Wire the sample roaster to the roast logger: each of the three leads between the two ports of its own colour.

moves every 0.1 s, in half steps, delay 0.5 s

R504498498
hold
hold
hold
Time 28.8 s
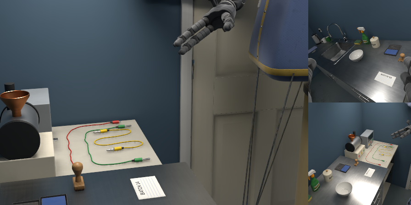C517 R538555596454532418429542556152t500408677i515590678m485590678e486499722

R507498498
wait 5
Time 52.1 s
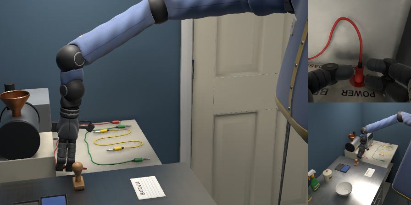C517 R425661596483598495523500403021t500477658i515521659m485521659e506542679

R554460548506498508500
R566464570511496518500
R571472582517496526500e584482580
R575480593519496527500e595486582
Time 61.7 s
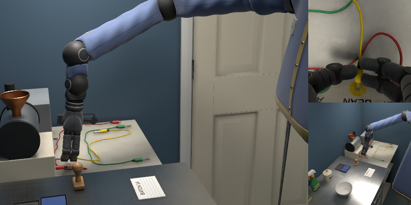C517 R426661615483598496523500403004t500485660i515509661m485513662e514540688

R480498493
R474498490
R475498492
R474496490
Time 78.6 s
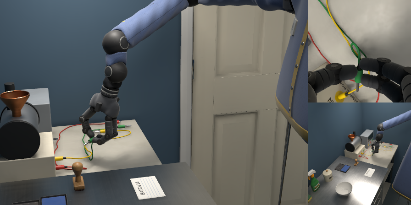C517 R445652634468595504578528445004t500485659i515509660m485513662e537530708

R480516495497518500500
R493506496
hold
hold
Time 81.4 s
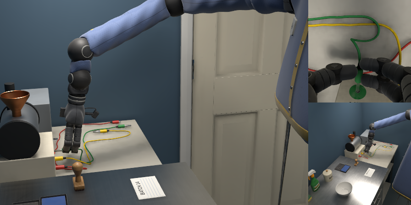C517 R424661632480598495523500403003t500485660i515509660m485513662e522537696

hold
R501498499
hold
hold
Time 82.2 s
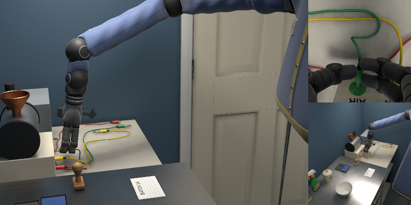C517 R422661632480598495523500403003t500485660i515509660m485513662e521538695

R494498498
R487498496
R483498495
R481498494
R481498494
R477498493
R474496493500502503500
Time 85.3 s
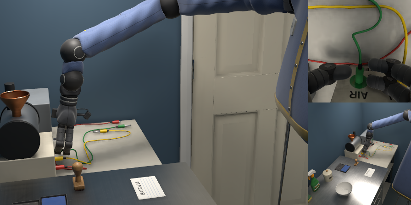C517 R417661631479598495523500403024t500476659i515523660m485523660e518539693

R548466569512500511500e564478552
R550468585521500519500e576482557
R552476598525500523500e584484559
R550482598525498523500
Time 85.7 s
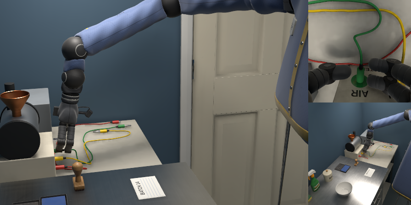C517 R419659632479598495523500403025t500475659i515523660m485523660e520538695

R546486602521498516500
R543490605510496506500
R540494608495494493500
R538494611483494483500e565482529
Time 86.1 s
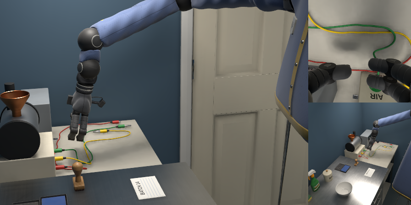C517 R427653644474596501523507403025t500475659i515523660m485523660e534533706

R536498607477494477500
R531500603476492476500
R531506592480494480500
R526506574488496487500
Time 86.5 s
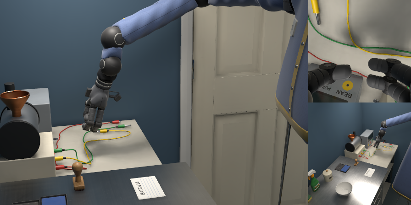C517 R437650668461591515523526406025t500475659i515523660m485523660e552531716

R522506554495498493500
R516504533498500496500
R509500516
R503498503
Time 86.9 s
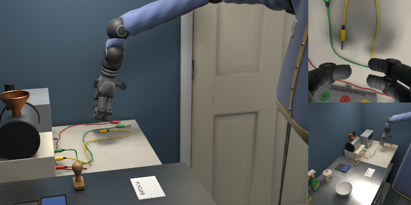C517 R445650691474597500530508405025t500475659i515523660m485523660e564528722

hold
hold
hold
hold
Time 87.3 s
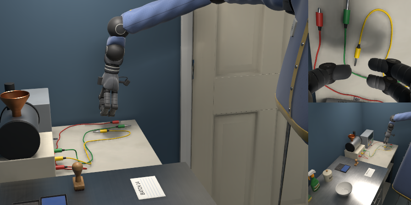C517 R450653704481598493533500405025t500475659i515523660m485523660e567528723

hold
R501494496
hold
hold
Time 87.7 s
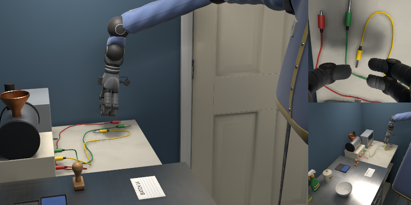C517 R450653704481598493532500405025t500475659i515523660m485523660e567529723

hold
R503510497500502500500
R503526497500506500500
R503546497500512500500
R503560497501518501500e481520491
R503564497501518501500e480520490
R501558496501512501500
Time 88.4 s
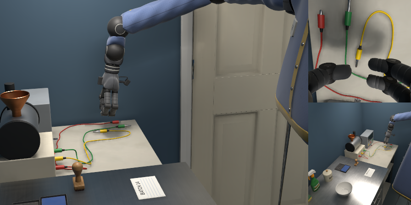C517 R450653704481598493532500405025t500475659i515523660m485523660e567529723

R504544496
R504526498
R504510498
hold
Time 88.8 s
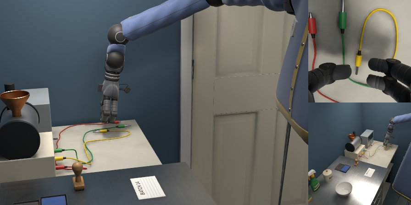C517 R450662704481598495524500403025t500475659i515523660m485523660e564532721

R501502499
R501502499500500500500i500501502
R503500500t500504500i500498502m500496500
R503496503t500505500i500497502m500495500
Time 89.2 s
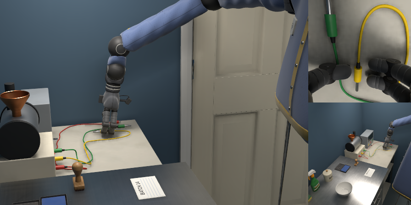C517 R450672704480598496519500402025t500475659i515523659m485523660e562535720

R504494504t500505500m500495500
Rt500504500i500496501m500495500
Rt500503500i500496501m500495500
Rt500503500i500496501m500495500
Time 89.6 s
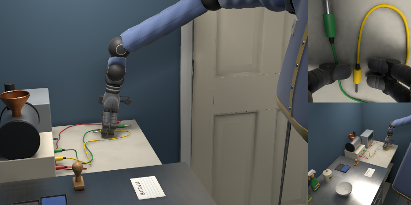C517 R450672704481598496519500402024t500475659i515522658m485523660e561535720

Rt500504500i500496501m500495500
R501496499t500504499i500495500m500495500
Rt500499499i500495500m500500499
Ri500495500m500500499
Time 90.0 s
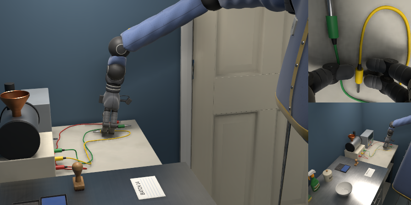C517 R450672705481598496519500402015t500481659i515519660m485517660e562535720

Ri500495500
Ri500495500
Ri500495500
Rt500504499i500498499m500497499
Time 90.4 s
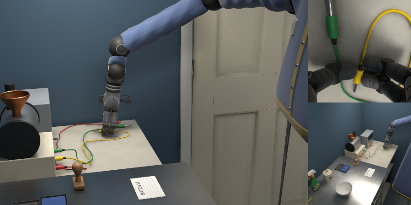C517 R450672704481598496519500402007t500484659i515514660m485513661e562535720

Ri500498498
Rt500505498
hold
Ri500497498
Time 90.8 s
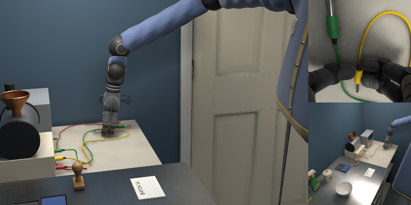C517 R450672705481598496519500402006t500482658i515509660m485513660e562535720

Rt500505498i500496498m500496498
R503490497
R501480496
R498462493501500501500t500506497i500495497m500495497
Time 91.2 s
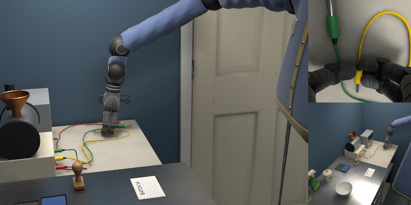C517 R450672705480598496519500402005t500483658i515509660m485513660e562535720

R494446486504500504500
R482438466513502512500
R468440440524502518500t500507496i500494497m500493497
R453456418528500522500e464494487
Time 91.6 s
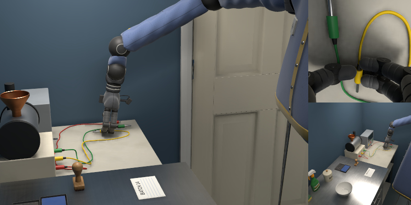C517 R450672704480598496519500402005t500484658i515509660m485513660e562535720

R439476406524498518500t500508495i500493496
R429494408503496500500
R426504418479494481500t500510495i500492496m500492496
R428512436472496475500
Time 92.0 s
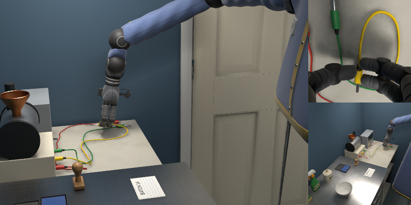C517 R448662701476597501518505402004t500484659i515509660m485513660e565532722

R441514452478496480500i500492495m500491495
R457514467487498488500t500511494i500491495m500490495
R471508482
R487502491t500512493i500490494m500489494
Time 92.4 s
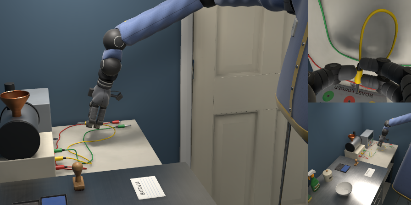C517 R436657684467593513518520404004t500484658i515508660m485513661e553532717

R497498497499500501500t500513493
hold
R501496499t500514492i500489494m500488493
hold
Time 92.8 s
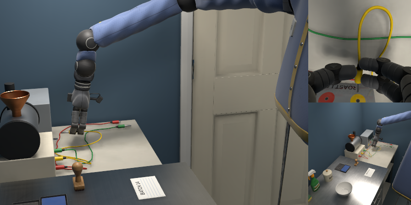C517 R424660674480598497522502403004t500484659i515508660m485513661e536535707

R498496496t500515491i500488493m500487493
R496496496
R493496496t500516490m500486492
R493496496
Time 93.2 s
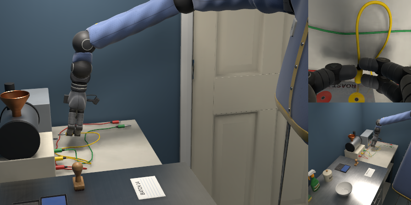C517 R421661672481598495523500403004t500484659i515508660m485513661e533536705

R494494498
R494494498
R494496498
R493496496
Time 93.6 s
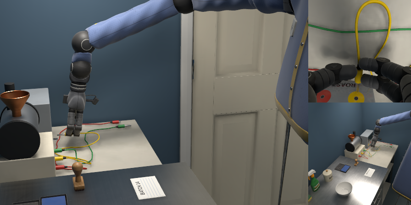C517 R420661672481598495523500403003t500484659i515508660m485513661e533536705

R493496496501502501500
R493496496
R493496496
R493496496
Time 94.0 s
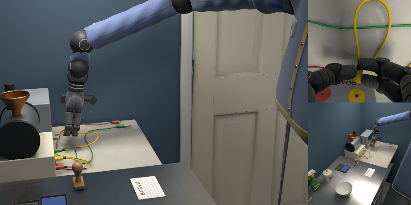C517 R418661671481598495523500403003t500485659i515508660m485513661e531536704

R493496496
R491496495t500518488i500485491m500484491
R491498495t500520487i500484490m500482490e487500488
R493498496e482500487
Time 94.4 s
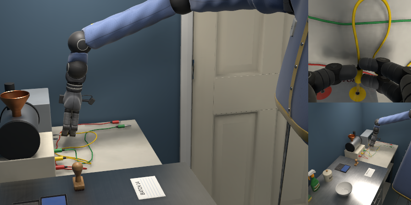C517 R416661671481598496522500402003t500485659i515508660m485513661e530536703

R493496496t500517489i500487492m500485492
R491496495t500518488i500485491m500483491
Rt500520487i500484490m500482490
R501496499t500522485i500482489m500480489
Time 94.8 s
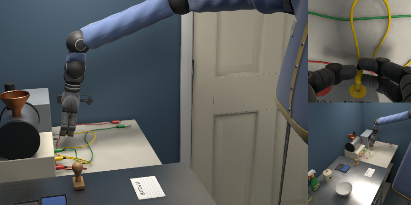C517 R414661671480598496522500402003t500485659i515508660m485513661e528536701

hold
hold
Ri500482488m500480488
hold
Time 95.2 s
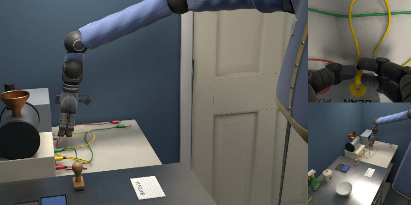C517 R413661671481598496522500402003t500485660i515508661m485513661e527536700

hold
R496496496
R488496495499500499500
R483496493
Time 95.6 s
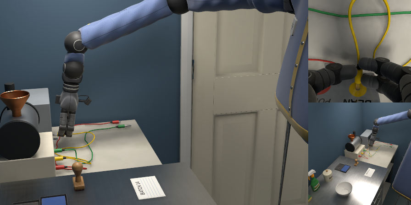C517 R413661670480598496522500402003t500485660i515507661m485513661e527536701

R478496491
R481498494
R477496493
R471496493
R470498492
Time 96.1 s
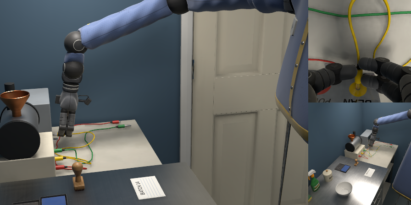C517 R413661671481598496522500402003t500485660i515507661m485513661e527536700

R470498492
R474498493
hold
hold
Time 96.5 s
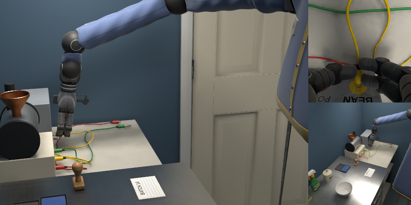C517 R411661670481598495522500402003t500485660i515507661m485513661e525536698

hold
R478498494
R476498494
R473498492
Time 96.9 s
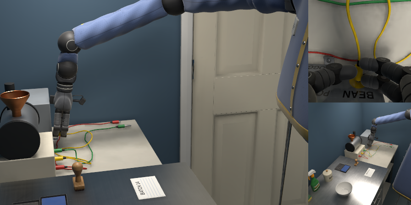C517 R408661669482598496522500402004t500485660i515508661m485513661e522537696

R471498493
R471498493
hold
hold
R486498495t500520487i500483490m500482490
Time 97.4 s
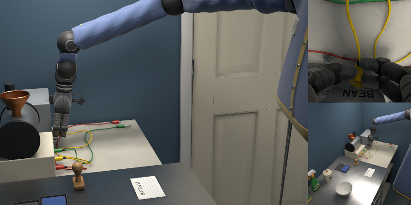C517 R408661669482598496522500402004t500485660i515508661m485513661e521537695

R496496499t500509493i500495495m500492494
R499496499t500497498i500508499m500504498
Rt500492500i500513500m500508499
R497494495t500491501i500514501m500509500
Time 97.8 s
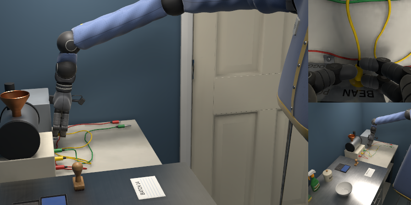C517 R407661669482598496522500402004t500485660i515509661m485513661e521537695

Rt500494501i500511501m500509501
Rt500498500i500503500m500509501
Rm500508501
Ri500498500
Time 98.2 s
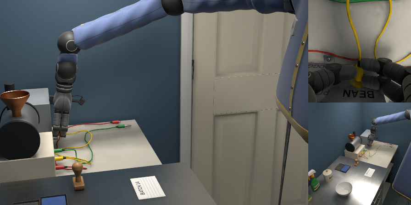C517 R407661669481598495522500403006t500484658i515511659m485514660e522537696

Rt500501500
R504496496m500503502
R508496497
R511498499m500501502
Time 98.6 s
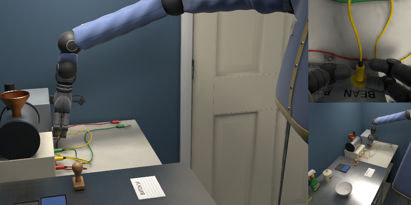C517 R407661670481598495522500402023t500476659i515523660m485522659e523537697

R513498501501498499500m500498500
R510498501m500496499
R506496500500500500500
hold
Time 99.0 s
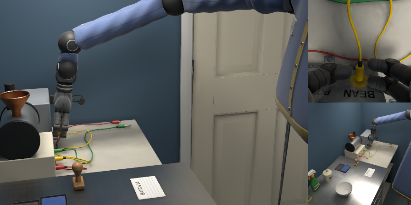C517 R408661669481598495522500402024t500477659i515521660m485525660e523537697

hold
hold
hold
Rt500504500i500495500m500495500
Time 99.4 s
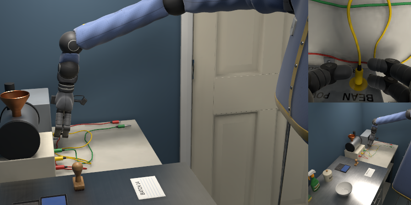C517 R409661670482598496523500403023t500477659i515521660m485523660e524537698

hold
Rt500504500i500495500m500495500
Rt500504500i500495500m500495500
Ri500495500m500495500
Rt500504500i500495500m500495500
Rt500504500i500495500m500498500
